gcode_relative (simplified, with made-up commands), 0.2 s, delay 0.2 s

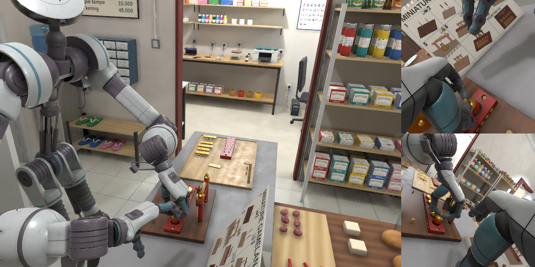R 620 -355 994, 22 43 -87, 37 79 49, 119, tips 21 -14 152, 30 130 154, 6 130 154. L 618 -182 921, 5 -3 -100, -94 35 -5, 0, tips 24 -44 133, 27 -71 135, 9 -55 79. Base. Camera 909 -969 1620, -24 88 -41, 96 28 4

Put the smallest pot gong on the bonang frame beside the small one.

T2 G91 G1 X0.2 Y0.5 Z-3.8
